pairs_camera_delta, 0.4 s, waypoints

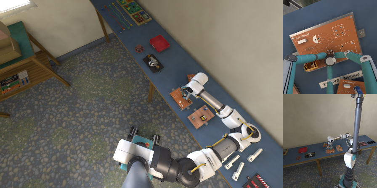R 376 13 1028, 1 35 94, 29 -90 33, 22, tips 0 -16 198, 14 9 199, -16 10 199. Base. Camera 1009, 0 -37 -93

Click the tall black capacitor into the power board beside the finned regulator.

position x=-1 y=+8 z=+15 rotation rx=-0.4 ry=-0.1 rz=+0.1 grip=+15 thumb thumb_x=+0 thumb_y=+32 thumb_z=-14 index index_x=-41 index_y=-24 index_z=-23 middle middle_x=+41 middle_y=-26 middle_z=-23 | base forward=+0 left=+0 turn_left=+0.0
